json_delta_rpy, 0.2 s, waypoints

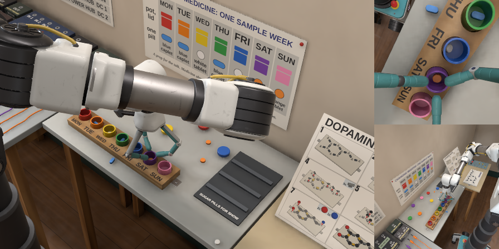R 382 -196 824, 0 0 -100, 99 -16 0, 27, tips 0 -20 167, 17 10 167, -17 10 167. Base. Camera -352 -718 1805, 64 36 -68, 51 -86 2

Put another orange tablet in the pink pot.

{"arm": {"position": {"x": 26.1, "y": -33.4, "z": 10.9}, "rotation": {"roll": 0.0, "pitch": 0.1, "yaw": -0.1}, "thumb": {"thumb_x": 0.0, "thumb_y": 0.6, "thumb_z": -0.8}, "index": {"index_x": -0.2, "index_y": 0.0, "index_z": 0.1}, "middle": {"middle_x": 0.2, "middle_y": 0.0, "middle_z": 0.1}}, "base": {"forward": 0.0, "left": -0.1, "turn_left": 0.0}}
